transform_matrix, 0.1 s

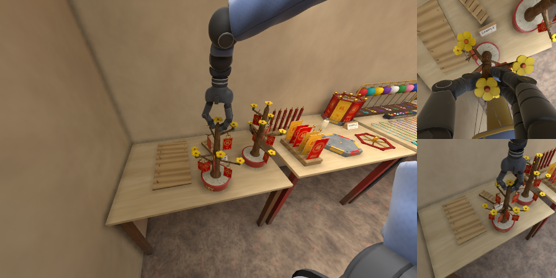R 657 -174 396, 1 0 -100, -45 -89 0, 14, tips 0 -21 177, 15 15 178, -15 17 178. Base. Head -12 37. Camera 141 -23 727, 78 -17 -60, -21 -98 0
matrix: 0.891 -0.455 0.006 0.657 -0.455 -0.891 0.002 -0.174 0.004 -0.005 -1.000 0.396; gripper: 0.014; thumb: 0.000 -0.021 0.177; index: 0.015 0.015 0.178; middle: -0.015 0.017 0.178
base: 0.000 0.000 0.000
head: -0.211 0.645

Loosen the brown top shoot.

matrix: 0.891 -0.454 0.006 0.656 -0.454 -0.891 0.003 -0.174 0.004 -0.005 -1.000 0.408; gripper: 0.018; thumb: 0.000 -0.022 0.176; index: 0.015 0.018 0.177; middle: -0.015 0.020 0.177
head: -0.209 0.645
